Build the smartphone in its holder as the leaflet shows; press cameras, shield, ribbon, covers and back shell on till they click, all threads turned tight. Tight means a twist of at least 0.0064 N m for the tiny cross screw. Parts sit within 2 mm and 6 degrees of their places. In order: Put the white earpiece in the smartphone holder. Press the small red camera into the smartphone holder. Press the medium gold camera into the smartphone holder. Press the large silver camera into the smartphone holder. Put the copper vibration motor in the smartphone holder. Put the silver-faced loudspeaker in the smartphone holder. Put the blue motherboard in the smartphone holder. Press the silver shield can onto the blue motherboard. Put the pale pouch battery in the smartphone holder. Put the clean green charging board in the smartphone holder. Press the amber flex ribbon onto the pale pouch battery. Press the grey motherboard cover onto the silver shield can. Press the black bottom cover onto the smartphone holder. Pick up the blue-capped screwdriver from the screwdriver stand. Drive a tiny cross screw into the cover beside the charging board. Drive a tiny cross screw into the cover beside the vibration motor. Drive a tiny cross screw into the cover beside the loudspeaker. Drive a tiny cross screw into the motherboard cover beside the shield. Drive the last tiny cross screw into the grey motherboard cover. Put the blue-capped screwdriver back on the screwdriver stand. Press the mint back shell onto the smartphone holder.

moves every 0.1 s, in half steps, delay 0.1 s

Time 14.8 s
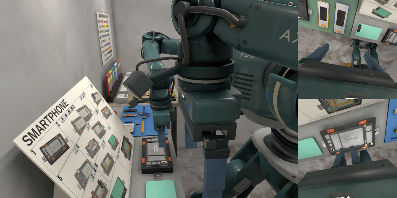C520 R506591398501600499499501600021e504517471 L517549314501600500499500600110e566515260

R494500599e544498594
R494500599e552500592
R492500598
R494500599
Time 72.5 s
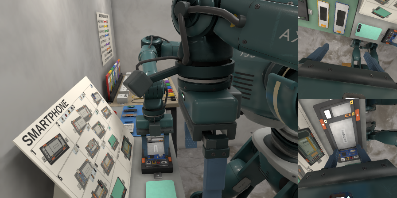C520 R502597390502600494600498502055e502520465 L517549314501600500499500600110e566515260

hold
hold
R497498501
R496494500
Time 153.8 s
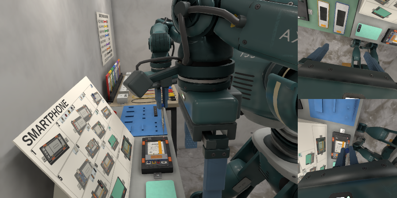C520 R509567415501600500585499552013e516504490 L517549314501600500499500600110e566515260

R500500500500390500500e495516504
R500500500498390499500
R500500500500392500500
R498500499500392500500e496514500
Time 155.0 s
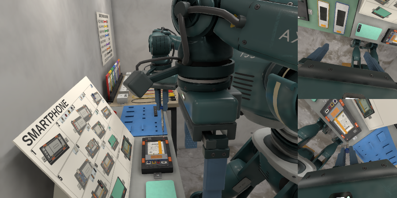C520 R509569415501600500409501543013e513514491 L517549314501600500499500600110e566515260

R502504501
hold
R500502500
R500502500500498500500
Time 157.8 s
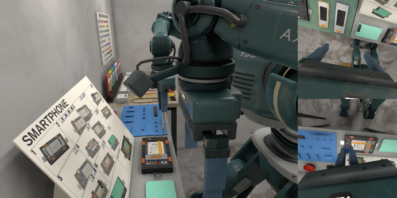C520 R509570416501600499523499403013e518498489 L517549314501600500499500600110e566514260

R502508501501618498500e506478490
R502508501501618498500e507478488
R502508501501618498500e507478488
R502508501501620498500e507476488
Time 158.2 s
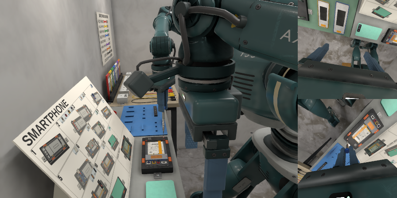C520 R509570416501600499448500415013e520493488 L517549314501600500499500600110e566515260

R502508501501618498500e508474486
R502508501501610498500e509474485
R502504501501570498500
R499498502
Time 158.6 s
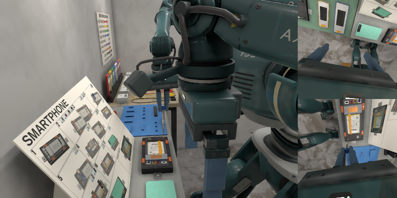C520 R509570416501600499400500491013e523487485 L517549314501600500499500600110e566514260

R499490502
R500484500
hold
hold
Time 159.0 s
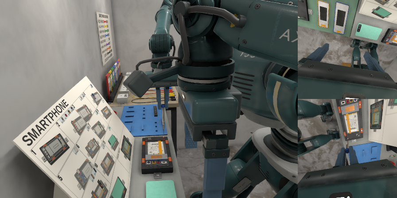C520 R509568416501600499400501495013e523486485 L517549314501600500499500600110e566514260

hold
R500494500
R500488500
hold
R500498500
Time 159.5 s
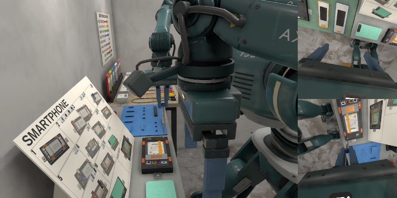C520 R509566416501600499400501495013e524485486 L517549314501600500499500600110e566514260

hold
hold
R500500500500454500500
R498500499500408500500
R498500499500394500500
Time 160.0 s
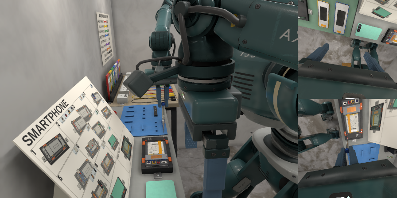C520 R509566416501600499400501491013e524486486 L517549314501600500499500600110e566514260

R498500499499392502500
R500500500499392502500e490524508
R500500500500392500500
R500500500500392500500
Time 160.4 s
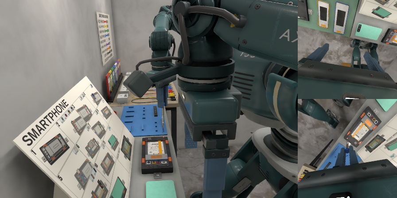C520 R509566416501600500447500415013e521492488 L517549314501600500499500600110e566514260

R498500499498392499500e491522507
R498500499498390499500
R498500499500392500500
R499502502499390502500
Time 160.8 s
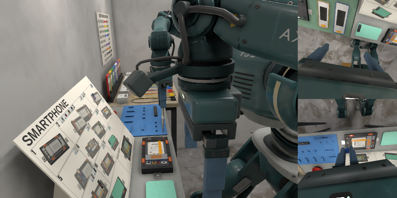C520 R509566416502600499517499401013e518498490 L517549314501600500499500600110e566514260

R500500500499392502500e495518504
R500500500500390500500
R500500500500392500500
R498500499498392499500e495516501
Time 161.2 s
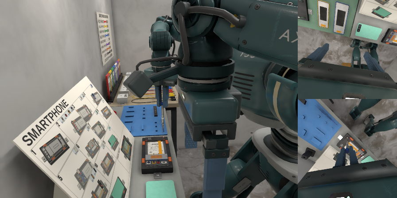C520 R509566416501600499585499447013e517503490 L517549314501600500499500600110e566515260

R500500500500392500500
R500500500500390500500
R498500499500390500500
R498500499500392500500e496514500
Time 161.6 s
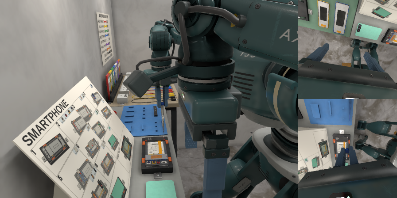C520 R509566415501600499593499537013e515507491 L517549314501600500499500600110e566514260

R500500500500392500500
R500500500500392500500
R500502500500390500500e496514500
R500500500500390500500
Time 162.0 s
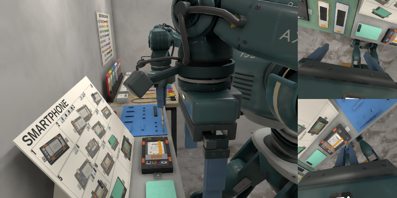C520 R509566415501600500535500594013e514511491 L517549314501600500499500600110e566515260

R500500500500390500500
R498506499500392500500
R498512499500390500500e496516500
R498512499500390500500e497512501
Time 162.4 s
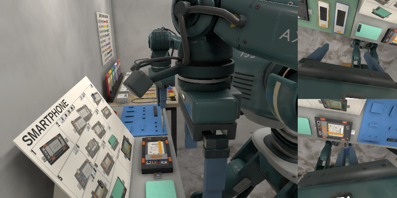C520 R508566415501600500454501589013e513515491 L517549314501600500499500600110e566515260

R501512498500398500500
R503510499500438500500
R504506500500478500500
hold
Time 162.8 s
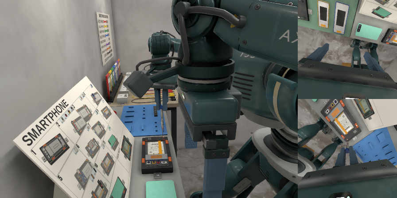C520 R509569415501600500408501539013e512518491 L517549314501600500499500600110e566515260

R502502501
hold
R500502500
R500502500
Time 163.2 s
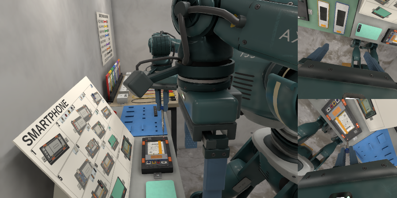C520 R509570415501600500407501538013e512518491 L517549314501600500499500600110e566515260

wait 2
R502504501
R502508501500508500500
R503508502500550500500
R502508504501594498500
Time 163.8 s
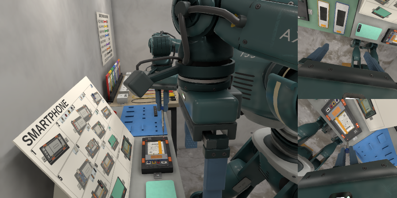C520 R509570415501600499408501540013e513518491 L517549314501600500499500600110e566515260

R502508504499612497500e505488503
R501508503501616498500
R501508503501616498500
R502508501501618498500
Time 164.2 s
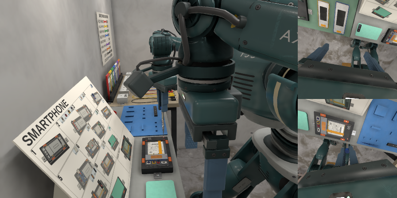C520 R509570416500600499464501593013e513516491 L517549314501600500499500600110e566515260

R502508501501618498500e501490498
R502508501501618498500e503484499
R502508501501618498500e503486502
R502508501500618500500e503488502
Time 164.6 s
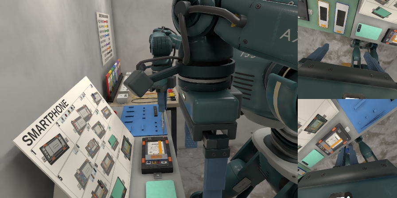C520 R509570416501600500550500587013e514513491 L517549314501600500499500600110e566515260

R502508501500618500500e503488502
R502508501501616498500e503488499
R502508501501616498500e503488499
R502508501501620498500e503486499
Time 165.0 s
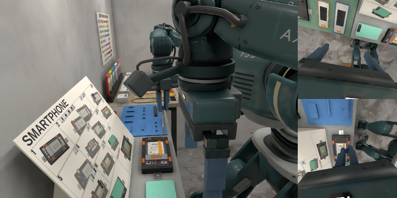C520 R509570416501600499599499516013e515510491 L517549314501600500499500600110e566515260

R502508501501618498500e503486499
R502508501501618498500e502488497
R502508501501618498500e504486498
R502508501501618498500e504484498
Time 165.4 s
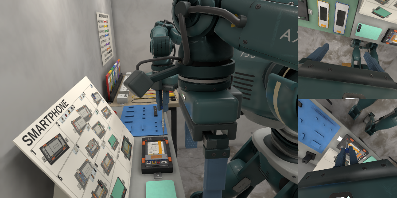C520 R509570416501600499581499442013e516506491 L517549314501600500499500600110e566515260

R502508501501616498500e503484495
R502508501501616498500e505480496
R502508501501618498500
R502508501501620498500
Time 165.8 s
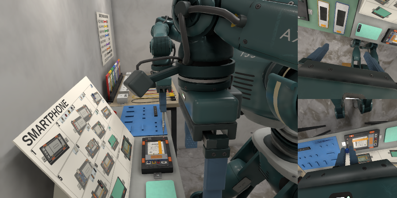C520 R509570416501600499495499400013e517502490 L517549314501600500499500600110e566515260

R502508501501618498500
R502508501501618498500
R502508501501618498500e506476490
R502506501501610498500
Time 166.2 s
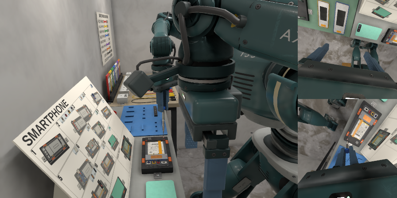C520 R509570416501600499419500442013e518498489 L517549314501600500499500600110e566515260

R502502501501568498500
R500498500501524498500
R500490500
R500484500
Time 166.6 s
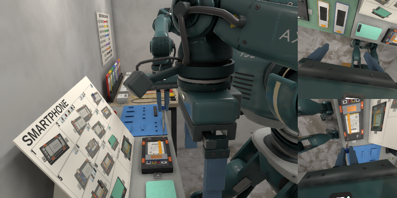C520 R509570416501600499400501490013e519494488 L517549314501600500499500600110e566515260

R500488500
hold
hold
hold
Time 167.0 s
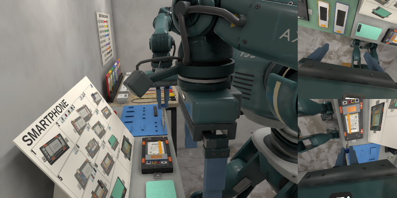C520 R509567416501600499400501491013e520493488 L517549314501600500499500600110e566515260

R500500500500454500500
R499500502500408500500
R497500501500394500500
R498502499500390500500e492518505
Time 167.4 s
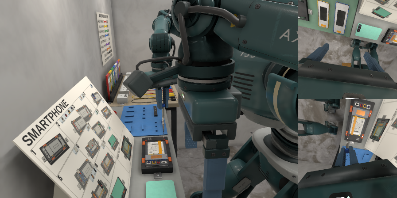C520 R509567416501600500414501449013e519496489 L517549314501600500499500600110e566515260

R500502500500390500500
R500500500499392502500
R500500500498392499500
R498500499500390500500
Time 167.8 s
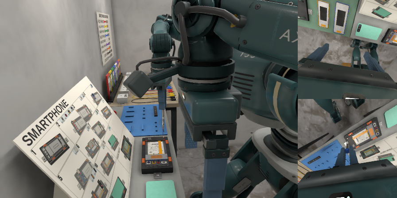C520 R509568416501600499481500402013e517501490 L517549314501600500499500600110e566515260

R498500499500390500500e495514501
R500500500500390500500
R500500500498392499500
R500500500498392499500
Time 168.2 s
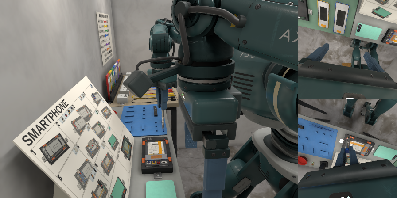C520 R509567416501600500560499420013e516505490 L517549314501600500499500600110e566515260

R500500500499390502500e496514502
R500500500499390502500
R500500500500390500500
R498500499500390500500
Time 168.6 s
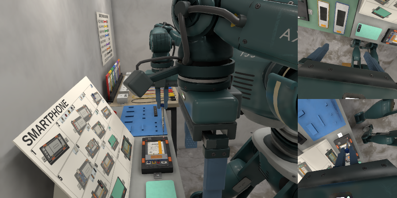C520 R509567416501600499600499491013e515509491 L517549314501600500499500600110e566514260

R498500499500390500500e497512498
R500500500500390500500
R500500500500390500500
R500500500500390500500e497510498
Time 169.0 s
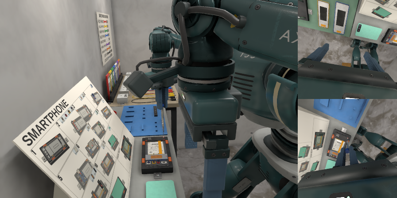C520 R509567415501600499573500569013e514512491 L517549314501600500499500600110e566515260

R498500499500390500500
R498500499500390500500
R500502500500392500500
R500500500500390500500e497514498
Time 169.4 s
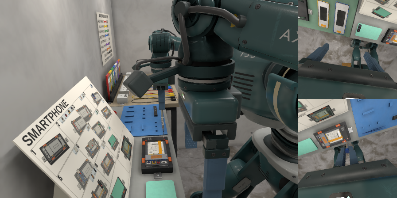C520 R509567415501600499498501600013e513516491 L517549314501600500499500600110e566515260

R500502500500390500500
R498506499500392500500e497514498
R498508499500390500500
R500508500500398500500
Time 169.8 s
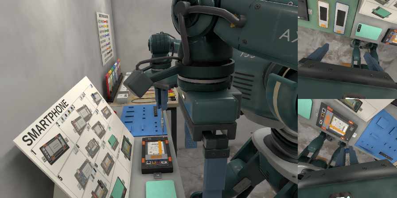C520 R508568415501600499424501565013e512519491 L517549314501600500499500600110e566515260

R503506499500436500500
R504504500
R504504500
R502504501500500500500
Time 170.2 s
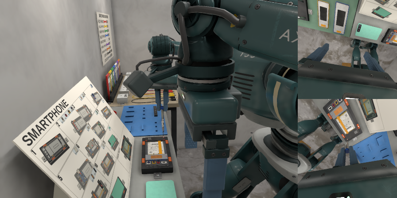C520 R509570415501600499405501532013e512522490 L517549314501600500499500600110e566515260

hold
R500502500
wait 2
R502506501
R502508501500506500500
R501510503500546500500e503492502
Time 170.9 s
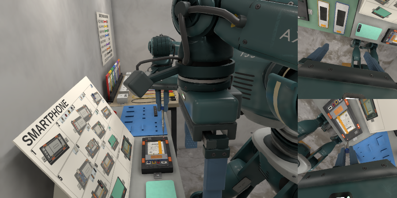C520 R509570415501600499405501532013e512522491 L517549314501600500499500600110e566515260

R502510504501588498500
R502510504501608498500
R501510503501610498500
R501510503501610498500
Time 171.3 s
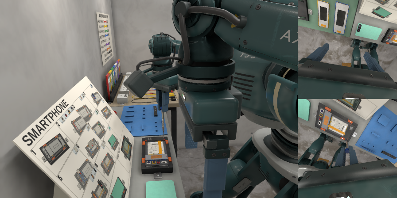C520 R509570416500600499444501583013e513520491 L517549314501600500499500600110e566515260

R502510501501608498500e502488501
R502510501501612498500
R502510501501610498500
R502510501499610497500
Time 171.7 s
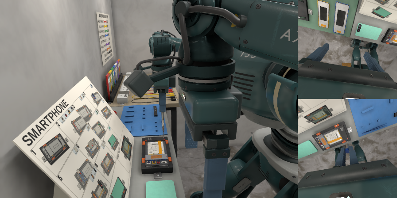C520 R509570416501600500513500599013e513517491 L517549314501600500499500600110e566515260

R502510501498610499500
R502510501500612500500e503486502
R502510501501612498500
R502510501501610498500
